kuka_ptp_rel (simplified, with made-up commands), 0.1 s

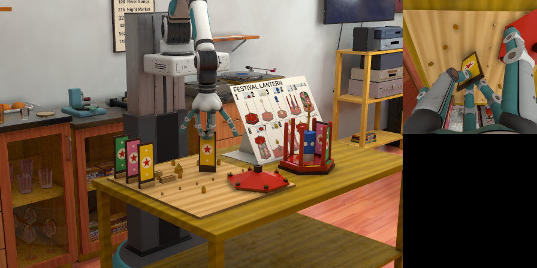R joints 29 45 97 1 38 24, 550 -272 145, 1 0 -100, 59 -80 0, 3, tips 0 -9 146, 94 -30 143, 6 7 147, -6 8 147, -99 -32 140. Torso joints 826. Base. Camera 1928 -1527 605, -73 65 -24, 67 75 0

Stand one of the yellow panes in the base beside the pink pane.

PTP_REL {A1 0.00, A2 -0.48, A3 0.12, A4 0.00, A5 0.35, A6 0.00}
GRIP(0.0)
SET_index({index_x -4.8, index_y 1.9, index_z 3.2})
SET_little({little_x 1.1, little_y 0.1, little_z 1.0})
